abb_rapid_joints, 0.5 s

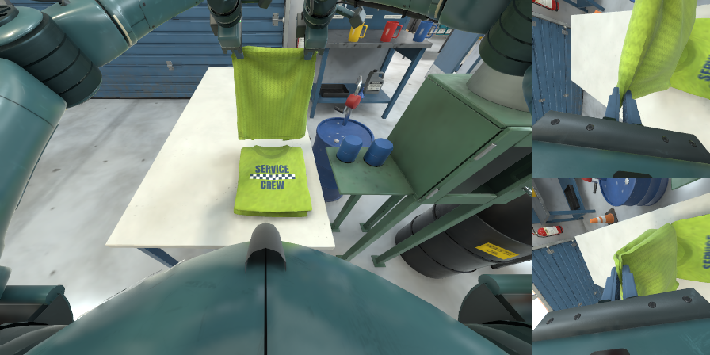R joints 114 13 -110 55 -93 64 -43, 713 -123 1227, 65 -6 -76, -76 1 -65, 6. L joints 104 11 -86 51 73 -70 -50, 715 76 1230, 65 -7 -76, -76 2 -65, 7. Torso joints 467. Base. Head 0 50. Camera 107 0 1390, 64 0 -77, 0 -100 0
T_ROB_R: MoveAbsJ [114.5,13.3,-110.1,55.2,-92.8,64.1,-43.5], vmax, fine, tool0;
T_ROB_R: g_MoveTo 6.4;
T_ROB_L: MoveAbsJ [103.6,10.9,-85.9,51.3,72.6,-70.2,-49.6], vmax, fine, tool0;
T_ROB_L: g_MoveTo 7.1;
Set_torso [466.6];
Set_base [0.0,0.0,0.0];
Set_head [-0.1,50.0];

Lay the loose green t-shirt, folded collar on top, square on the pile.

T_ROB_R: MoveAbsJ [110.7,9.7,-110.4,46.7,-94.7,59.2,-46.1], vmax, fine, tool0;
T_ROB_R: g_MoveTo 4.4;
T_ROB_L: MoveAbsJ [102.2,7.3,-88.2,43.1,71.9,-63.1,-52.7], vmax, fine, tool0;
T_ROB_L: g_MoveTo 5.9;
Set_torso [465.6];
Set_base [-0.1,0.1,0.0];
